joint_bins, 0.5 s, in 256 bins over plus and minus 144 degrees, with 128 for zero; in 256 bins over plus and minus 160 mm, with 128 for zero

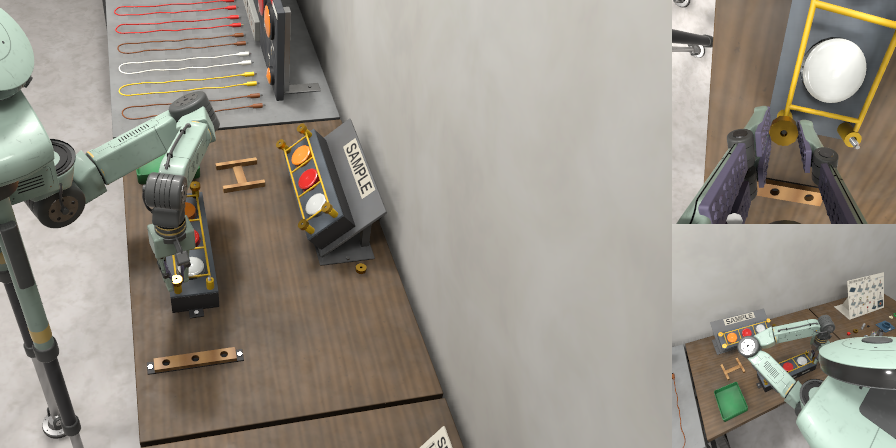R joints -6 101 65 131 -115 -101 148, 380 -284 103, 0 0 -100, 99 -14 0, 24. Torso joints 614. Base. Camera -49 -1414 1423, 43 58 -70, 83 -55 6

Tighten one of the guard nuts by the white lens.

124 136 131 128 124 136 83 83 128 128 128 128
